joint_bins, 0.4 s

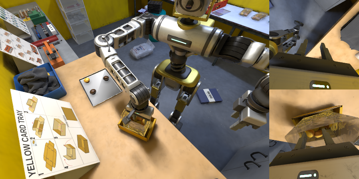R joints 93 9 -101 84 -86 80 63, 446 15 94, 0 0 -100, 18 -98 0, 52. L joints 137 89 -119 132 -77 103 -37, 287 341 212, 0 0 -100, 99 16 0, 44. Torso joints 489. Base. Camera 669 180 689, -47 -40 -79, -60 80 -4

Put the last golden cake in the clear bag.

151 138 144 135 147 151 124 121 128 128 128 128 128 128 128 102 128 128 128 128
